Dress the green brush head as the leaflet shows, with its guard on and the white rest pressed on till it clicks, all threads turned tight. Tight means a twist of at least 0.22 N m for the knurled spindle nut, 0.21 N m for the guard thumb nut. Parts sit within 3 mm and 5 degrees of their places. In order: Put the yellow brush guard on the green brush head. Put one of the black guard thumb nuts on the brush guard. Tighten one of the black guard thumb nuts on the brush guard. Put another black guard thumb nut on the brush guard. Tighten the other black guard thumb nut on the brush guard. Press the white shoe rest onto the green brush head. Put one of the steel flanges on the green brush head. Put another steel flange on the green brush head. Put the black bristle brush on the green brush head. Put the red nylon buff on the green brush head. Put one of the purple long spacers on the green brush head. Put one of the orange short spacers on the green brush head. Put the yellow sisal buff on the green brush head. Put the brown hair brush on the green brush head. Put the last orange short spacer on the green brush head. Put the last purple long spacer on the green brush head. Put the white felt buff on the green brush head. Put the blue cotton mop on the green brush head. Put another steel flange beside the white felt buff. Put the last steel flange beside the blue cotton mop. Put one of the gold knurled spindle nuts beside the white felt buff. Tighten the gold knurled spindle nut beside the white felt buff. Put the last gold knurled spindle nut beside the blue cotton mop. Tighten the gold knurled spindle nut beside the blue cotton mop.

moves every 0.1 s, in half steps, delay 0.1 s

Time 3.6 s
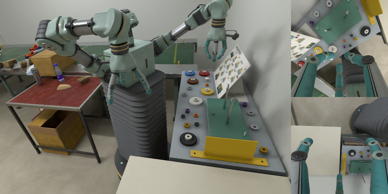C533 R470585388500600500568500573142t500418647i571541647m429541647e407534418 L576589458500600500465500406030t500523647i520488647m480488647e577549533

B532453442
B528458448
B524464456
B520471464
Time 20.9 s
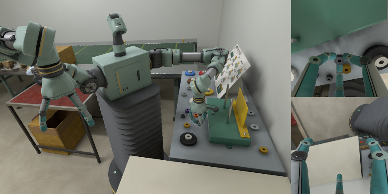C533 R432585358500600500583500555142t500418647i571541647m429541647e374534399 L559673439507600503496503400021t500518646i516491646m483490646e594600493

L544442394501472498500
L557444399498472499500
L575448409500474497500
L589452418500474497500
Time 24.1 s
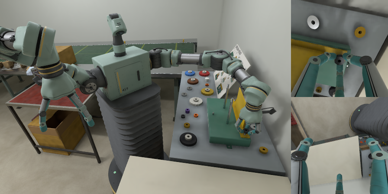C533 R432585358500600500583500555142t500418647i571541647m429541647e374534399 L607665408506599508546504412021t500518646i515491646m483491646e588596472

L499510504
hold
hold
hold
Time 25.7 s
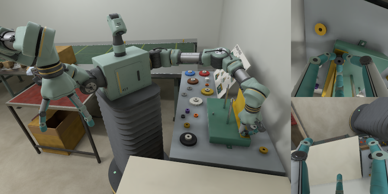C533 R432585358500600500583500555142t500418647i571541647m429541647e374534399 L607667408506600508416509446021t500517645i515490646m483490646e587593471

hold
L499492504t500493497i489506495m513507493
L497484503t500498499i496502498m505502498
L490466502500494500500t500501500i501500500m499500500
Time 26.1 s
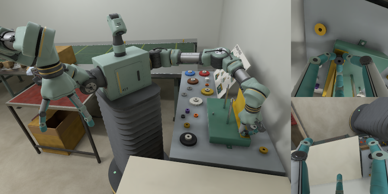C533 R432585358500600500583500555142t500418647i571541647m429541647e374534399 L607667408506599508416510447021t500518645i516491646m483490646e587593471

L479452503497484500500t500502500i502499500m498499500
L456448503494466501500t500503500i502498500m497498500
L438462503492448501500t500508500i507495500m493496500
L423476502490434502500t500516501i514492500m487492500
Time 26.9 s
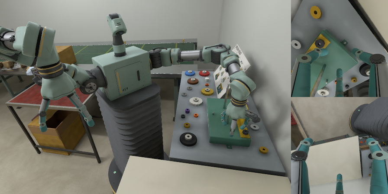C533 R432585358500600500583500555142t500418647i571541647m429541647e374534399 L588660408502600502456502410079t500548647i541476647m459476647e589590476

L470552501497476503500
L497536500499490502500
L515516497
L533502498
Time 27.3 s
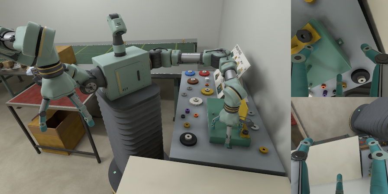C533 R432585358500600500583500555142t500418647i571541647m429541647e374534399 L584668407500600500469500405120t500569647i559466647m441466647e590596477

L540498502
L539498503i502500499
L535498498i508500499
L528500492i513498498
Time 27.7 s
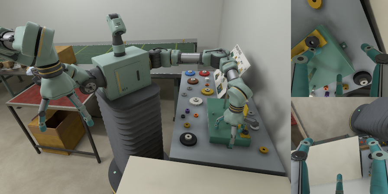C533 R431585358500600500583500555142t500418647i571541647m429541647e374534399 L589668407500600500470500404115t500569647i548466648m441466647e590597477

L520500485i517500497
L512500482i520502497
L505498478i521505497
L496496476i517509498
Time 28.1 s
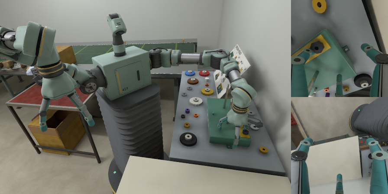C533 R432585358500600500583500555142t500418647i571541647m429541647e375534399 L592669406500600500472500404124t500569647i558456646m441466647e589597476

L484494479i508510499
L467494483i500510501
L453494487i495508502
L449494499i492509503
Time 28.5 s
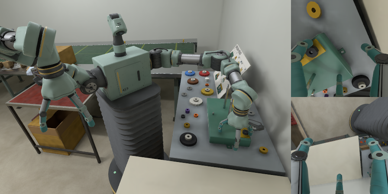C533 R432585358500600500583500555142t500418647i571541647m429541647e374534399 L590669402500600500470500405130t500569647i574465643m441466647e588597472

L453494516500500500500i489507503
L479496532i488501503
L506498536i492495502
L533498530i496494501
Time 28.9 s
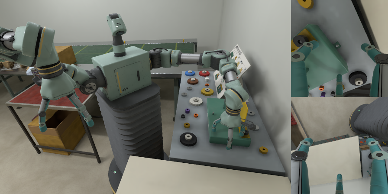C533 R431585358500600500583500555142t500418647i571541647m429541647e374534399 L583668404500600500470500405121t500569647i562471646m441466647e589597473

L543498517i499496500
L539498506i502497499
L534500500i508496498
L528502492i515496498
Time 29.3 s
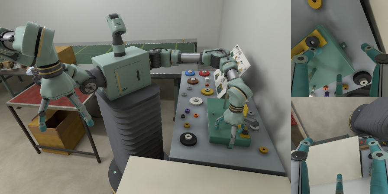C533 R431585358500600500583500555142t500418647i571541647m429541647e374534399 L589668407500600500470500404114t500569647i547467648m441466647e590596477

L523500485i517495497
L515500481i520497497
L507498479i520501497
L495496478i516506498
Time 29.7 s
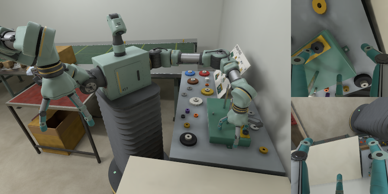C533 R432585358500600500583500555142t500418647i571541647m429541647e375534399 L592668406500600500472500404124t500569647i558455646m441466647e589597475

L482496480i508508499
L468494482i502510501
L455494486i497512502
L447494498i492512503
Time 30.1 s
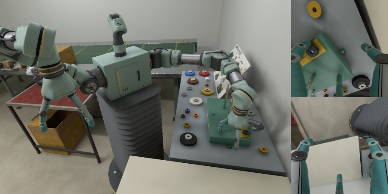C533 R432585358500600500583500555142t500418647i571541647m429541647e374534399 L590669402500600500471500404132t500569647i576460642m441466647e588597473

L447494514i487512504
L475496531i486508504
L506498536i490498503
L533498530i494493501
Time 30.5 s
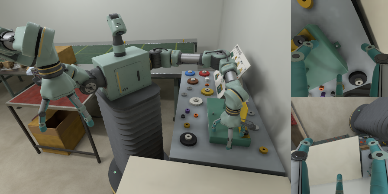C533 R431585358500600500583500555142t500418647i571541647m429541647e374534399 L583668404500600500470500405122t500569647i564474646m441466647e589597473

L543500517
L539498506i502495500
L534502500i508494499
L528502492i515494498
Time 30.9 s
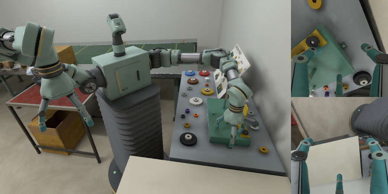C533 R431585358500600500583500555142t500418647i571541647m429541647e374534399 L588668407500600500470500405113t500569647i547468648m441466647e590596477

L523504488i519494497
L517502483i523498496
L509500479i525501496
L498498477i522506496
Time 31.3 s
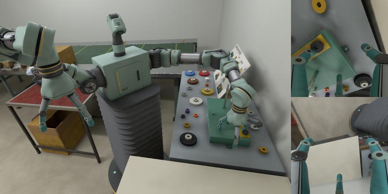C533 R432585358500600500583500555142t500418647i571541647m429541647e375534399 L592668406500600500472500404122t500569647i554455646m441466647e589597475

L485496477i513509498
L468496482i503509500
L456494487i497507502
L449496502i493507503
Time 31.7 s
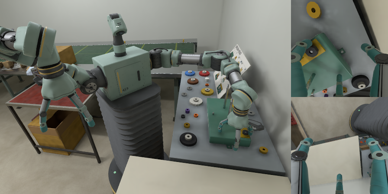C533 R432585358500600500583500555142t500418647i571541647m429541647e374534399 L590668402500600500471500404132t500569647i575463642m441466647e588597472

L453496516i489507504
L477498531i487505504
L506496536i489498502
L533498530i493496501
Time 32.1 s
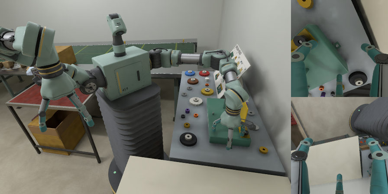C533 R431585358500600500583500555142t500418647i571541647m429541647e374534399 L583668404500600500470500405123t500569647i565471646m441466647e589597473

L543498520
L540500508i501496500
L534502500i507495499
L528502492i513495498
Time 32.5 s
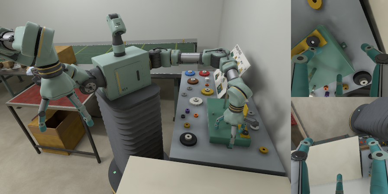C533 R431585358500600500583500555142t500418647i571541647m429541647e374534399 L589668407500600500470500405114t500569647i547468648m441466647e590596477

L523504488i517494498
L517502483i521496497
L508500481i523499497
L498498477i520505497
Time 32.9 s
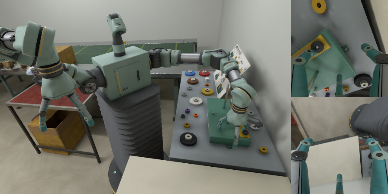C533 R432585358500600500583500555142t500418647i571541647m429541647e375534399 L592668406500600500472500404123t500569647i554454646m441466647e589597475

L485496480i512508498
L468496482i503510500
L456494484i499512501
L446494489i493512503
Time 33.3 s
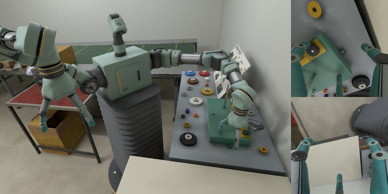C533 R432585358500600500583500555142t500418647i571541647m429541647e374534399 L590669402500600500471500404133t500569647i576459642m441466647e588597473

L446494497i487512504
L462496502i484506505
Li490498503
Li494495502
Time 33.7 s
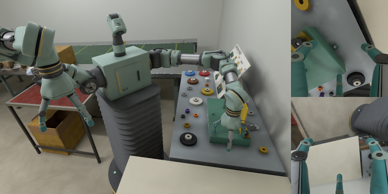C533 R431585358500600500583500555142t500418647i571541647m429541647e374534399 L582668401500600500470500405122t500569647i563472646m441466647e588597471

Li498495500
hold
hold
hold
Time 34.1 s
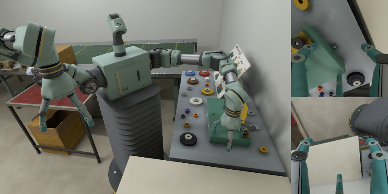C533 R432585358500600500583500555142t500418647i571541647m429541647e374534399 L582668401500600500470500405121t500569647i560466647m441466647e588597471

L511498525
L524498543
L538498545
L542498527
L539498509
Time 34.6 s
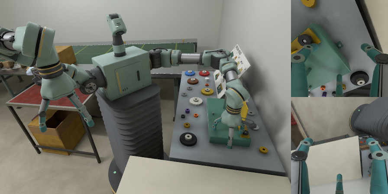C533 R431585358500600500583500555142t500418647i571541647m429541647e374534399 L585668406500600500470500405120t500569647i557467647m441466647e590596476

L534500500i508497499
L526500490i514497499
L520500485i516496498
L512500482i519501497
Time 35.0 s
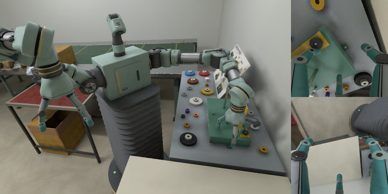C533 R431585358500600500583500555142t500418647i571541647m429541647e374534399 L590668407500600500471500404116t500569647i548463648m441466647e590597477

L505498478i520505497
L495496478i516509498
L484496479i507510499
L468496482i500509501
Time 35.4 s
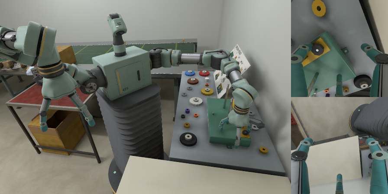C533 R432585358500600500583500555142t500418647i571541647m429541647e375534399 L593668404500600500471500404129t500569647i569459644m441466647e589597474

L455496486i495508502
L447494498i491508503
L450496513500502500500i486505504
L476496529i485503503
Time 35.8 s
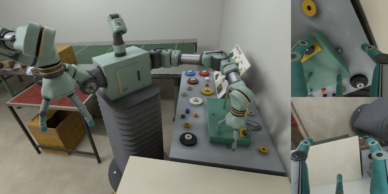C533 R432585358500600500583500555142t500418647i571541647m429541647e374534399 L587668401500600500470500405129t500569647i573468643m441466647e588597472

L505498535i492498502
L530498530i497496501
L542498519
L540498508i502496500
